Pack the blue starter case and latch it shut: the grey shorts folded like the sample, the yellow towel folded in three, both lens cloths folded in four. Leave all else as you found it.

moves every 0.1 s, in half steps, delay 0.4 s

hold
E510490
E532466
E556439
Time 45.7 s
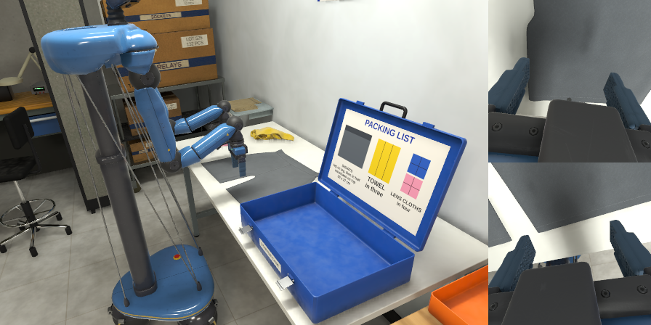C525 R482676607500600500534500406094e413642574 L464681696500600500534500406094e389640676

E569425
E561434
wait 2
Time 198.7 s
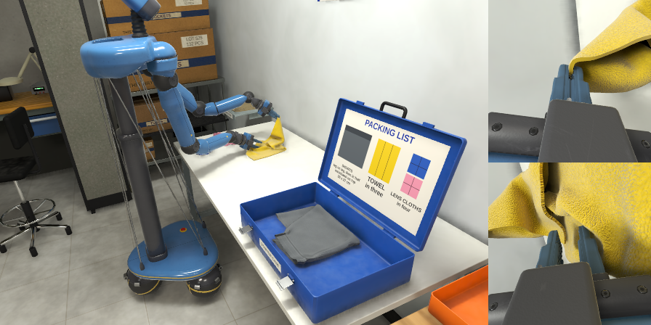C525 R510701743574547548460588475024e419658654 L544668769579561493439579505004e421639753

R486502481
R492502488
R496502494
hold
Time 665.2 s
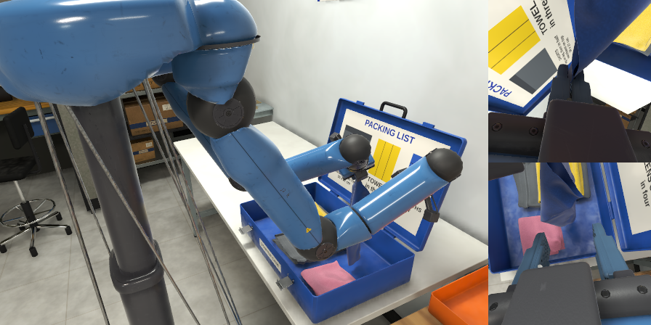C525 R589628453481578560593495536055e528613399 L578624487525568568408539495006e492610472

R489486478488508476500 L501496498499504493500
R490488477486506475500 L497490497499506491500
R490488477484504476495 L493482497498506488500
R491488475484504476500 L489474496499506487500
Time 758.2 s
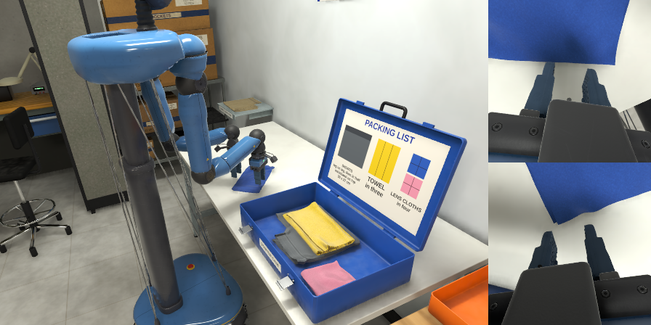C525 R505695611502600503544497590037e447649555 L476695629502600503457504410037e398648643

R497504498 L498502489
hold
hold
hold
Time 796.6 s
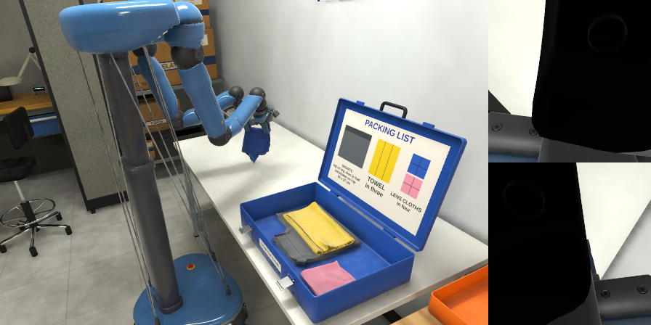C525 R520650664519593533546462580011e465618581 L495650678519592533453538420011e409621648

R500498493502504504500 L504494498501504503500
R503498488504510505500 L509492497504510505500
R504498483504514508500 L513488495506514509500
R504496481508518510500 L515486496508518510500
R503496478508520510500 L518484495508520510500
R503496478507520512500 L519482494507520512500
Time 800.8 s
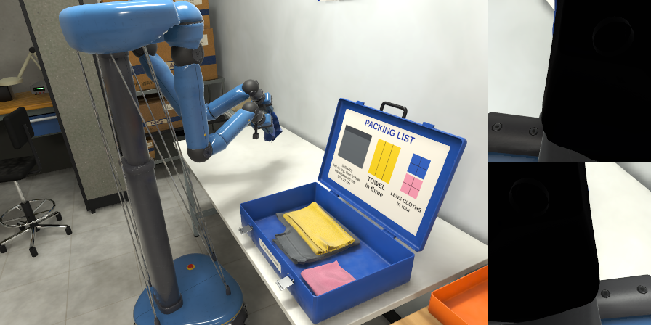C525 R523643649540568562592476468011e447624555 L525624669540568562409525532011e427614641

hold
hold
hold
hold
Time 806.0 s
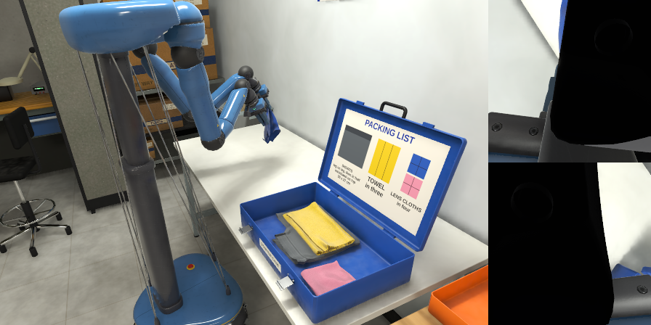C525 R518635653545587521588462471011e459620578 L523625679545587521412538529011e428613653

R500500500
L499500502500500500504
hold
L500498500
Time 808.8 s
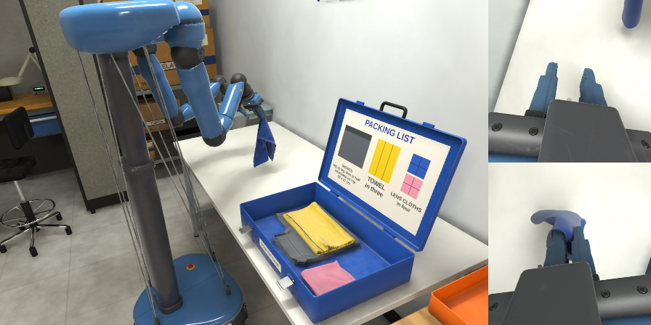C525 R514628660545586525574480435011e460619582 L497638707563578503439552441030e402621658

R493496510509510504500 L474510478480478491500
R493496510508512503500 L475510476480478491500
R493496510508512503500 L476512474480478491500
R493496510508512503500 L474512475480478491500
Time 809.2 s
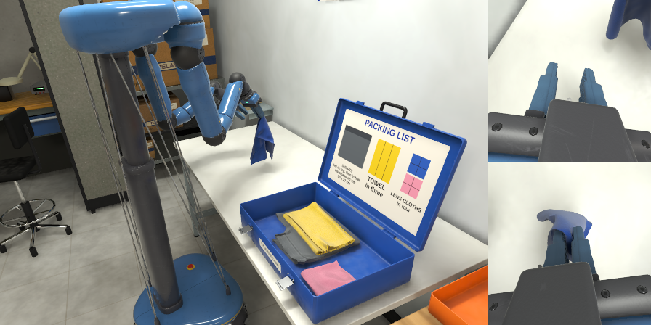C525 R513627662545585526567487427011e460619584 L491641702569573502456544422030e392623650

R496496509509512501500 L473512472480478491500
R496496509509510501500 L475512469480478491500
R494498508508510503500 L478514458480478491500
R494496508505508503500 L481514446481478489500
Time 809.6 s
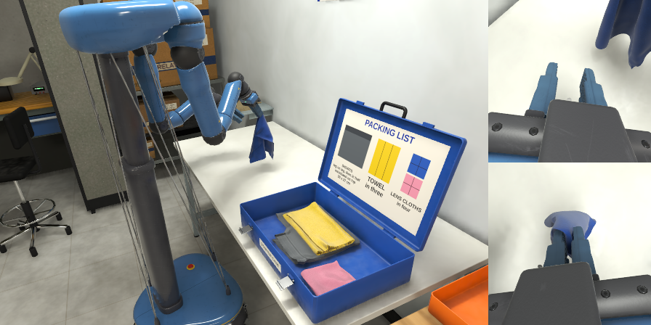C525 R511627664545585528561493421011e459618584 L486643697573569503471535411030e386624644

R494496508505508503500 L483512435481478489500
R494498508506508502500 L483512428480480491500
R494498508504506501500 L487512431481482492500
R496498507504506501500 L489510437484484492500
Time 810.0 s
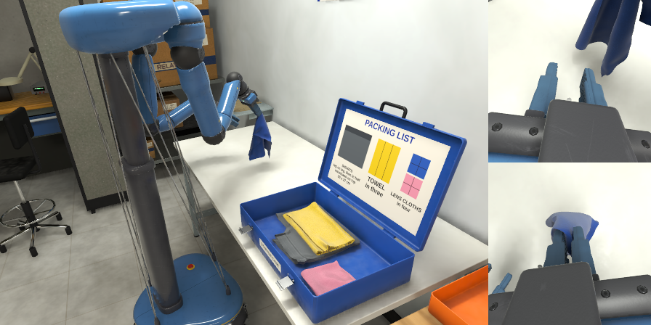C525 R510626667546584529554499416011e459618586 L480646689577563506492519402030e372622634

L494506455487488494500
R499500502502502501500 L496504473492494497500
R499500502 L499502487
hold
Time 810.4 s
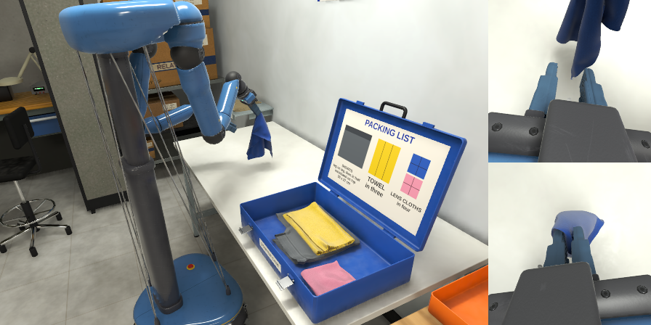C525 R509626669547583529549503413011e459618587 L477649673580559510508505400030e358618631

hold
hold
hold
hold
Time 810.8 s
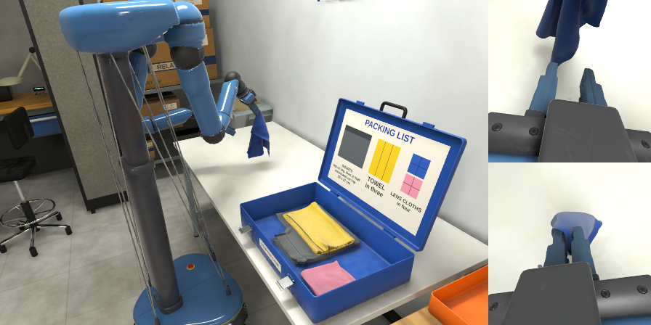C525 R509626669547583530548505412011e459618587 L477650668581558510512500401030e355617632

hold
hold
hold
hold
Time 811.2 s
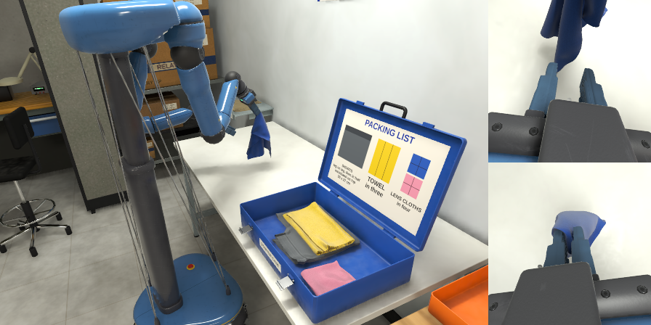C525 R509626669547583530548505412011e459618587 L477650668581558510512500401030e355617632

hold
hold
hold
hold
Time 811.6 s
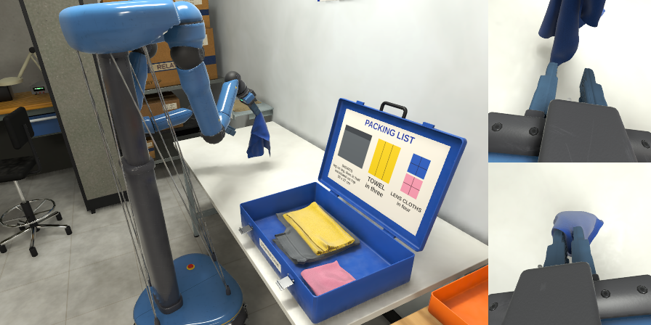C525 R509626669547583530548505412011e459618587 L477650668581558510512500401030e355617632

hold
hold
hold
hold
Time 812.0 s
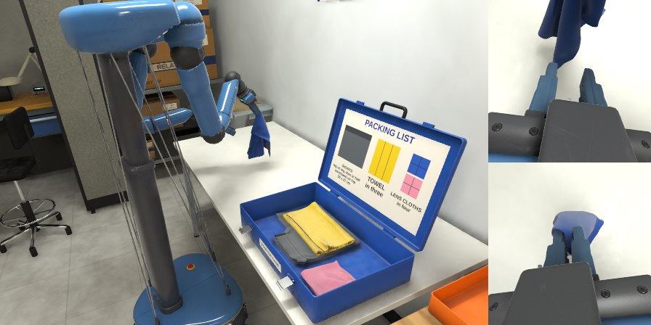C525 R509626669547583530548505412011e459618587 L477650668581558510512500401030e355617632

hold
hold
hold
hold
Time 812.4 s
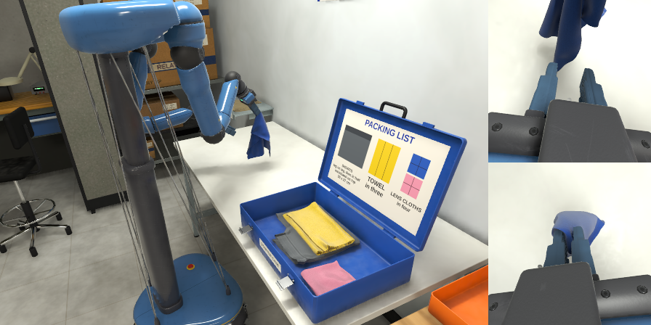C525 R509626669547583530548505412011e459618587 L477650668581558510512500401030e355617632

hold
hold
hold
hold
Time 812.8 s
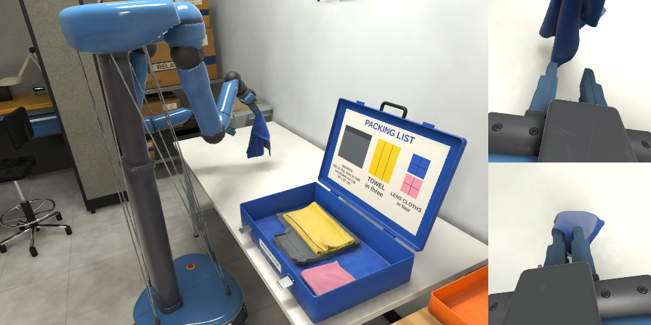C525 R509626669547583530548505412011e459618587 L477650668581558510512500401030e355617632

hold
hold
hold
hold
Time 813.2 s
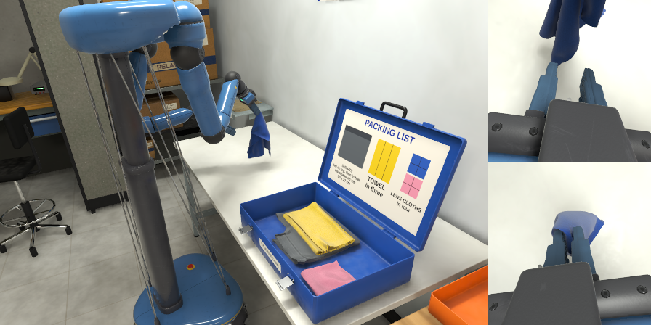C525 R509626669547583530548505412011e459618587 L477650668581558510512500401030e355617632

hold
hold
hold
hold
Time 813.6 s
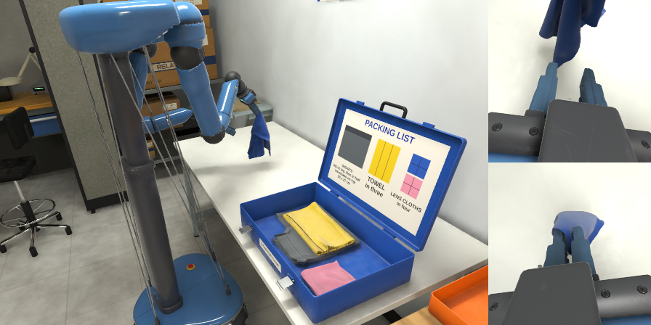C525 R509626669547583530548505412011e459618587 L477650668581558510512500401030e355617632

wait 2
L497506501
L496514499499498502500
L493528503499498504500
L491540503500500507500
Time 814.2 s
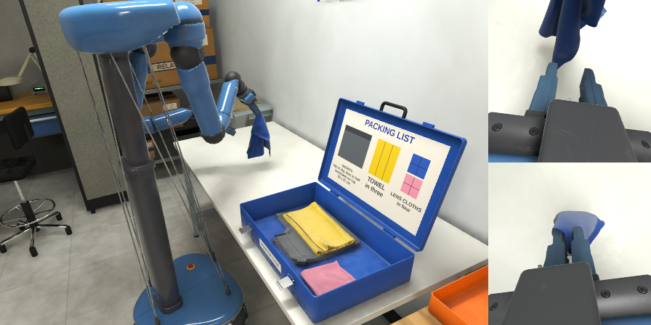C525 R509626669547583530548505412011e459618587 L477650668581558510512500401030e355617632

L487548505499500509500
L487552505499500509500
L487550505499500509500
L489542505499498509500
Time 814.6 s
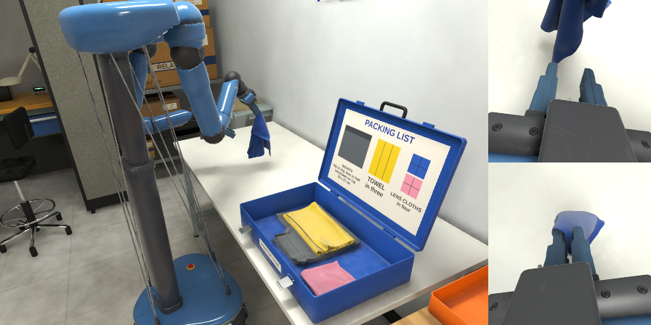C525 R509626669547583530548505412011e459618587 L475656669579560510513500401030e355617632

L492530502
L494518501499500504500
L497508501
hold
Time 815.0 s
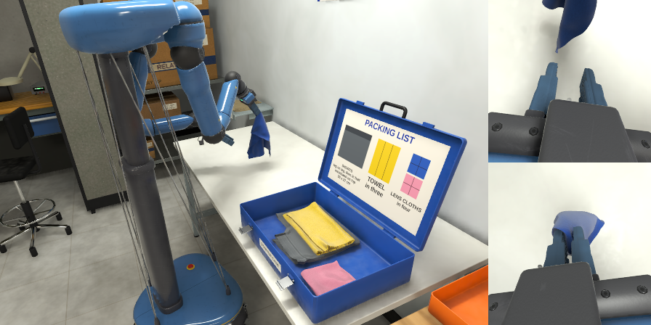C525 R509626669547583530548505412011e459618587 L473666670575565510513500401030e356617631

hold
hold
R500504500 L499500502501502503500
R501510498 L498502503501504506500
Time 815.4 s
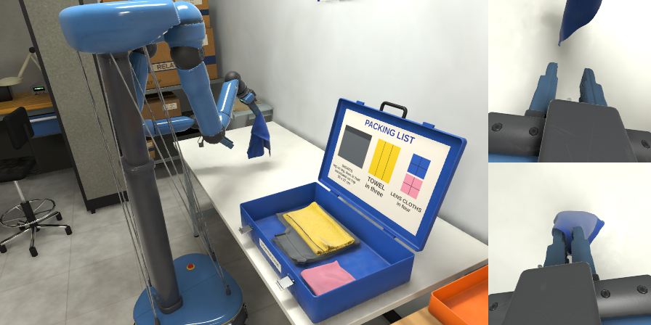C525 R509626669547583530548505412011e459618587 L472669670574567510513500401030e357617631

R501520496 L501502506500506510500
R500528493 L502502508502510516500
R501532488 L503502509503512521500
R500534486 L505504511503514524500
R500532483 L508504510505514525500
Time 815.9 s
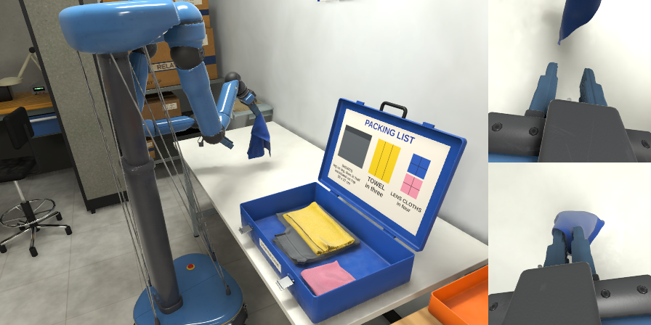C525 R509627669547583530548505412011e458618585 L472669670572569509511501401030e359618632

R501528481 L509504508505514525500
R501524477502498501500 L513506509502514526500
R502520472501498503500 L517510511502514526500
R503518468501496503500 L519514511505514525500
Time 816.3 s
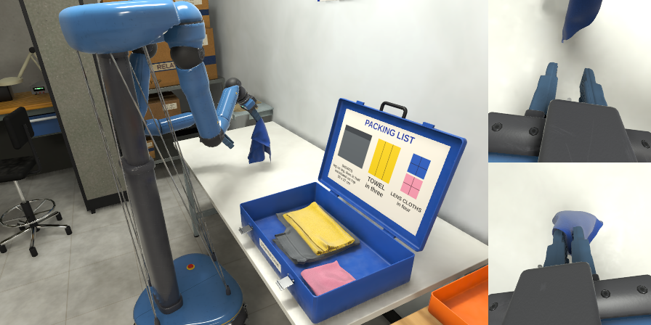C525 R509634667547583530548505412011e457620581 L473670672562578504503503400030e365620634

R502518465499496504500 L519518511505514525500
R501516462 L521518512502514526500
R503516461501496503500 L524518511502514526500
R503518461501496503500 L525518510503514524500
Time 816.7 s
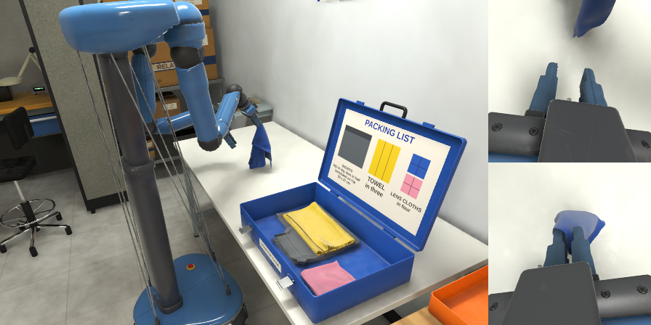C525 R509639662546584531548505413011e456621575 L475672675547589500491505401030e376623640

R503518461498496503500 L524518507503514524500
R504516462498496503500 L526518501503514524500
R503514461499496504500 L529516496504512522500
R504512462501496503500 L529516493504510519500
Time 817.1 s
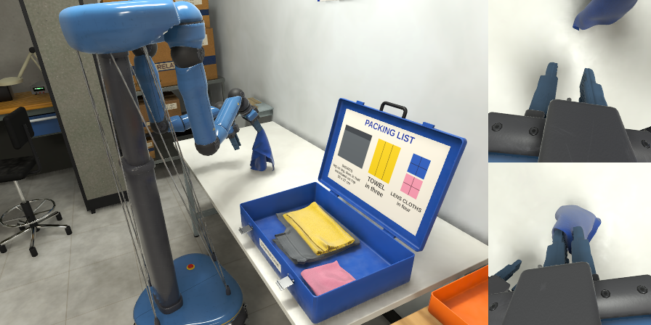C525 R510644652542585532551507414011e453623565 L481677678526596498478504403030e394623648

R504510466501496503500 L527514492503510517500
R502508475 L520510492501508513500
R500504486500498500500 L512504496502504508500
R499502494
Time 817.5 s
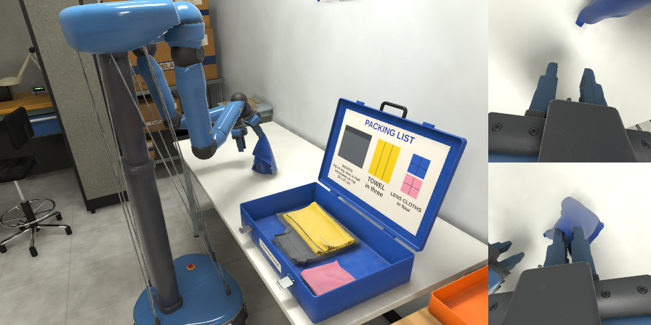C525 R511647645539586532553508416011e450623560 L486680678511599499469502405030e405622651

L500500500
hold
hold
hold
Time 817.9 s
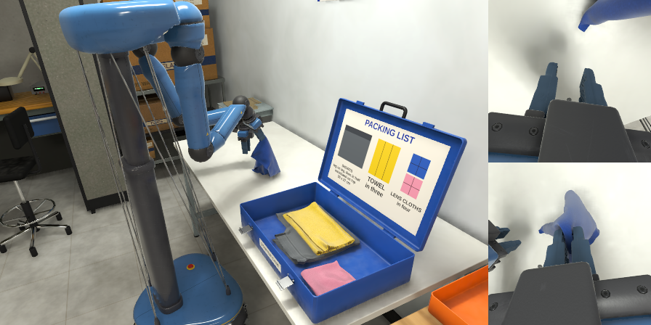C525 R511649639537587534555509417011e448624556 L491683676500600500463500407030e415619653

hold
hold
L500500500500504500500
L500500500500510500500
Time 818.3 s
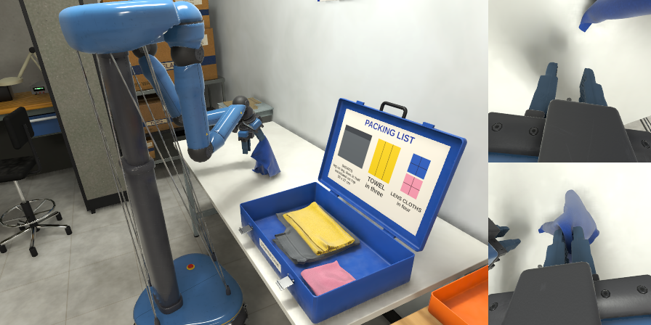C525 R511649639537586534555508417011e448624556 L491683676500600500463500407030e414619653

L501500498500518500500
L502500497500524500500
L502500497500530500500
L502500497500534500500
L503502495500536500500
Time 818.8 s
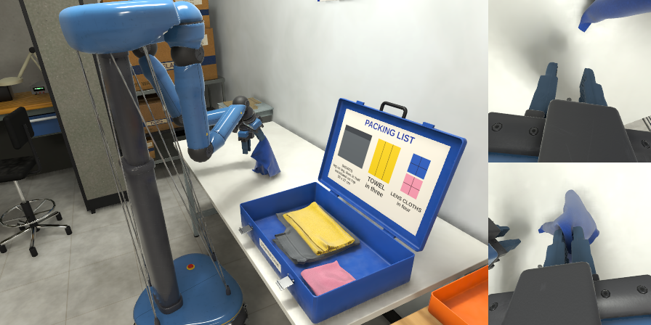C525 R511649639537587534555508417011e448624556 L491683676500600500460500408030e414619653

L503502495500536500500
L503504495501536498500
L506504495501536498500
L504504493500536500500
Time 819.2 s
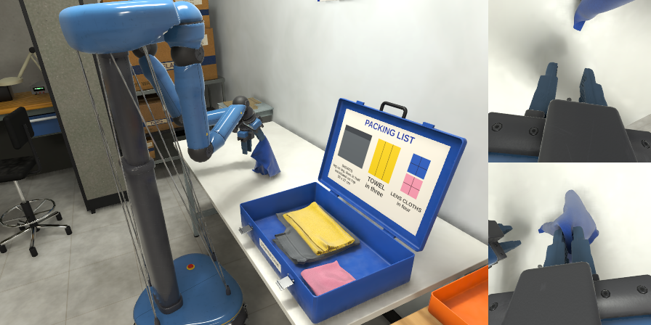C525 R511649639537587534555508417011e448624556 L492683676500600500438500422030e415619653

L504504493500536500497
L504506493498536499497
L507506493498536499500
L507508493500536500500
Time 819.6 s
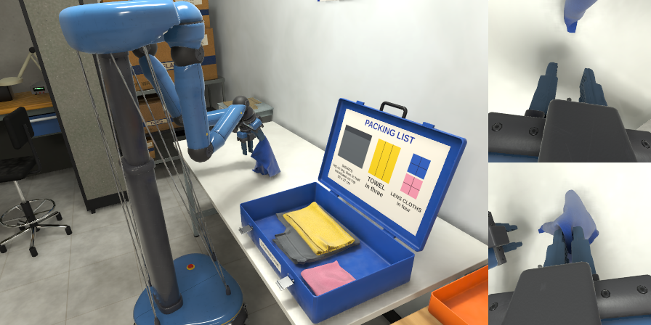C525 R511649639537587534555508417011e448624556 L493684675501600500418501442030e416618653

L504508493501536498500
L504508493501536498500
L506510492500536500500
L508512491500534500500
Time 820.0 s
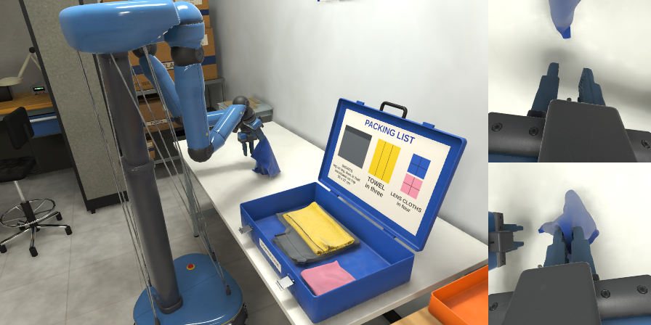C525 R511649639537587534555508417011e448624556 L494686673501600499406501467027e417618653

L507518490500532500500
L508528488500532500500
L511536488501532498500
L511542488501530498500
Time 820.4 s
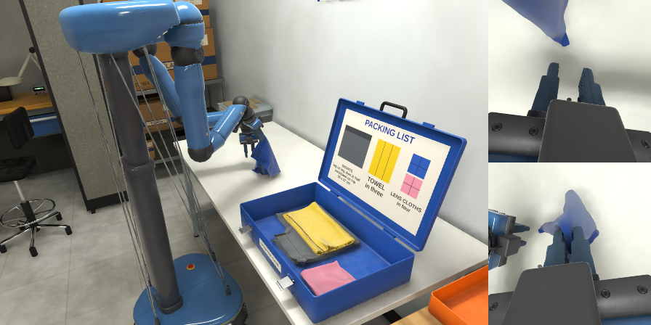C525 R511649639537587534555508417011e448624556 L495687672501600500400501491027e418618653

L507546490500530500500
L504542493500522500500
L502538497498514499500
L500534500
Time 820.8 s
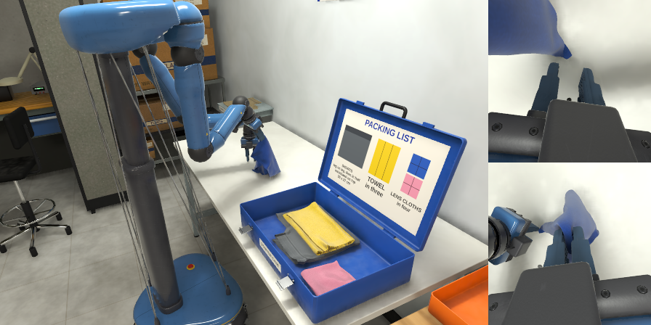C525 R511649639537587534555508417011e448624556 L497695669501600500402501519027e421616652

L499530502
L500522500
L500512500
hold
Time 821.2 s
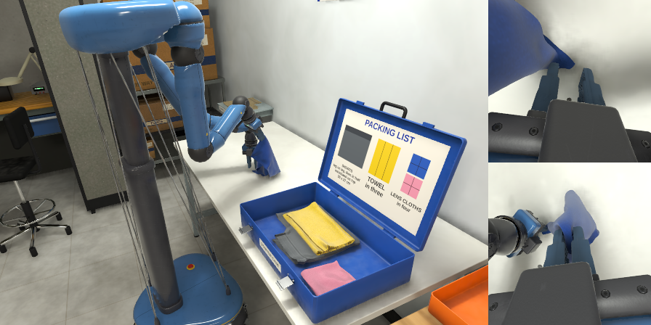C525 R511649639537587534555508417011e448624556 L498704668501600499406501534027e426614653

L496508499502500501500
hold
hold
hold
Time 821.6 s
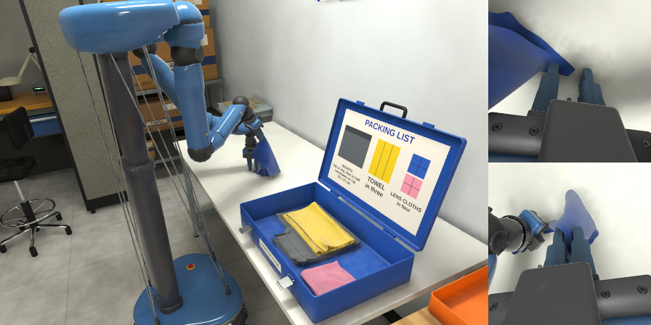C525 R511649639537586534555508417011e448623556 L499707668502600499406502534027e428613654

hold
hold
hold
hold
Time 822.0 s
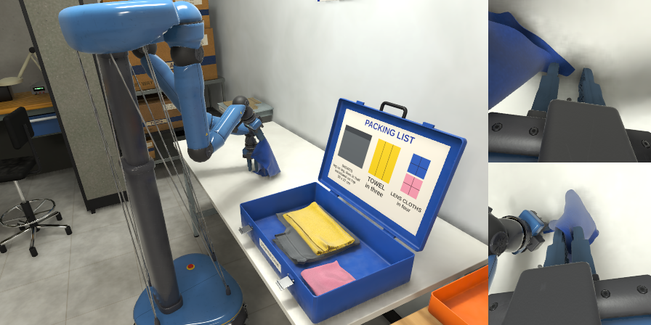C525 R511649639537586534555508417011e448624556 L499707668502600499406502534027e427613654

L496508499501500503496
hold
hold
hold
hold
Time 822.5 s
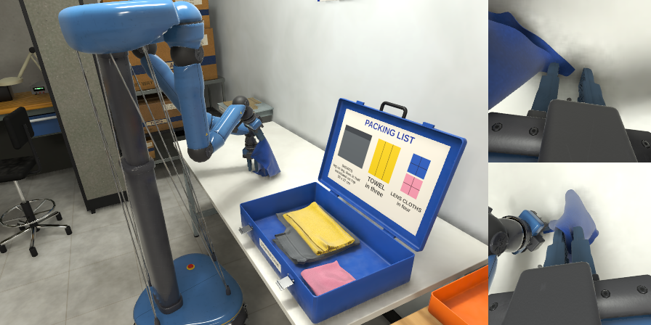C525 R511649639537586534555508417011e448624556 L499707668502600499406502534027e428613654

hold
L496508499502500501496
L498508499
L498508499501500503496
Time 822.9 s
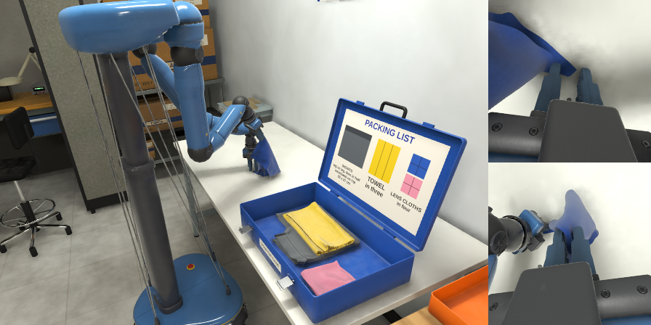C525 R511649639537586534555508417011e448624556 L499707668502600499406502534023e428613654

L498508499
L498508499499500502496
L501508498
L501508498502498501497
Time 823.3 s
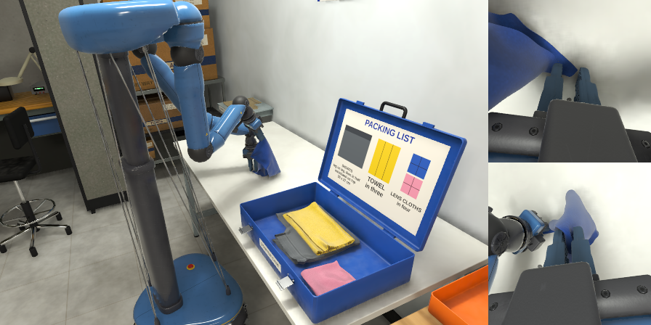C525 R511649639537586534555508417011e448624556 L499707668502600500406502534019e428613653

L502508497
L501508498501500503497
L501508498
L501508498500500500500
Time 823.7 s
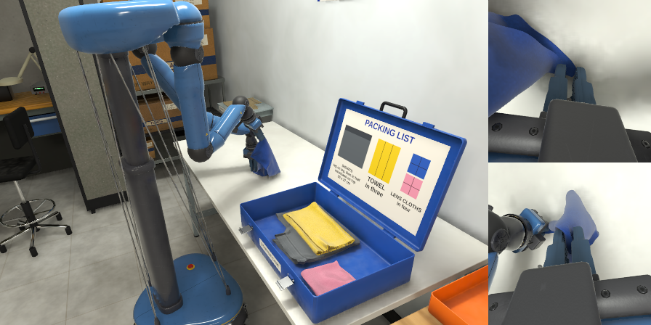C525 R511649639537586534555508417011e448624556 L500707667502600499406502534011e429613654

L501508498
L501508498
hold
hold
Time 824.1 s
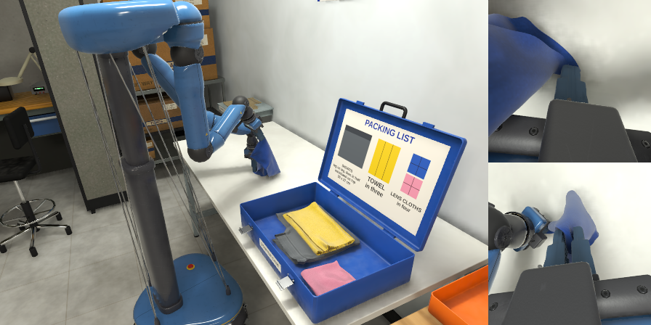C525 R511649639537586534555508417011e448624556 L501707667501600499406501534000e431612654

hold
hold
hold
L498504499
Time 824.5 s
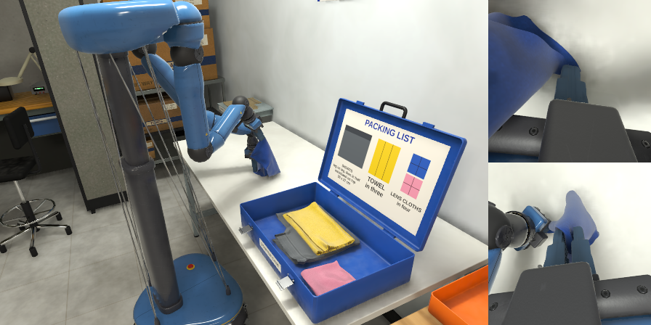C525 R511649639537586534555508417011e448624556 L501707667502600499406502534000e431611654

L498500499500500500507
L498492499
L497484501499498497523
L491484503497498493500
L485486504497500491530
L485492504498500492500
L491496503499500494500
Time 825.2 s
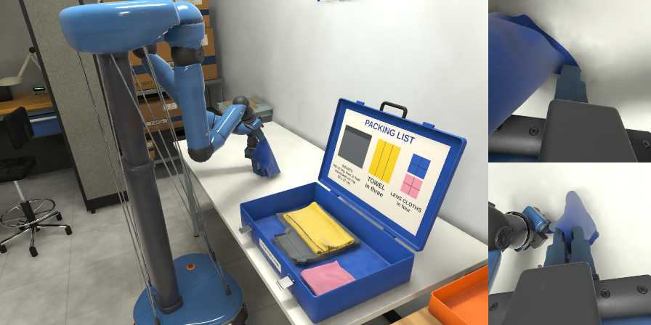C525 R511649639537587534555508417011e448624556 L501707667502600499406502534000e430612653

hold
L500500500498500499500
hold
hold
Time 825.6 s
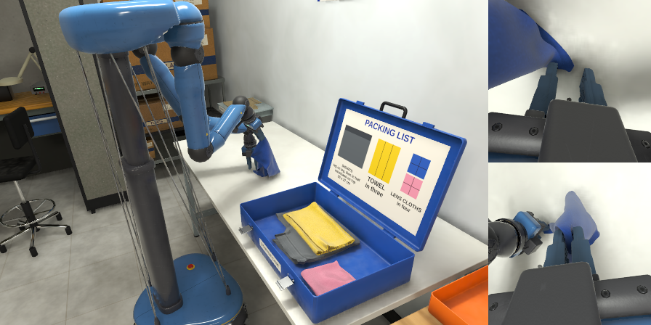C525 R511649639537586534555508417011e448624556 L499704667507600498406508533030e422616653

hold
hold
hold
hold
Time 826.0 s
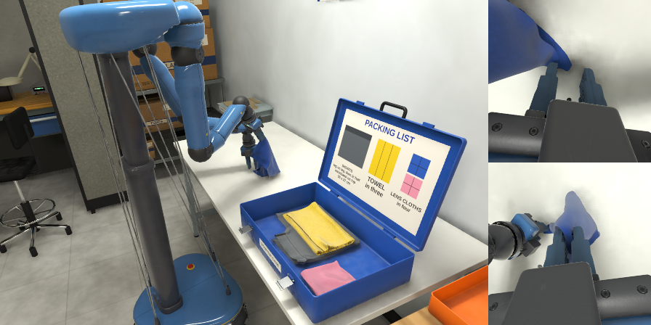C525 R511649639537587534555508417011e448624556 L498704668509600497406509533030e420617653

hold
hold
hold
hold
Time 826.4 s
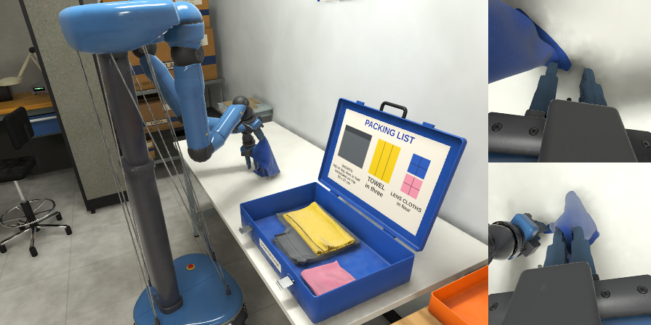C525 R511649639537586534555508417011e448624556 L498704668509600497406509533030e420617653

hold
hold
L498502499
L499504497
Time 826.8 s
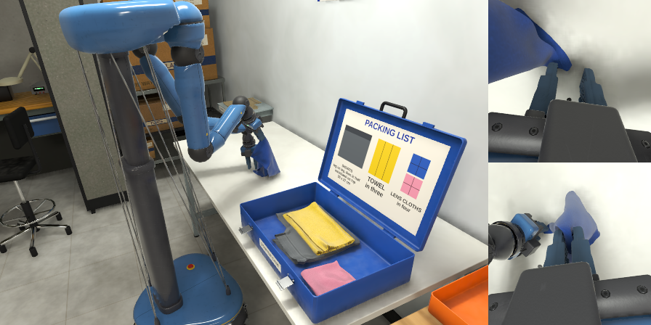C525 R511649639537587534555508417011e448624556 L498704668509600497406509533030e420617653

L501506496501500503500
L503508492
L502512489
L502512489
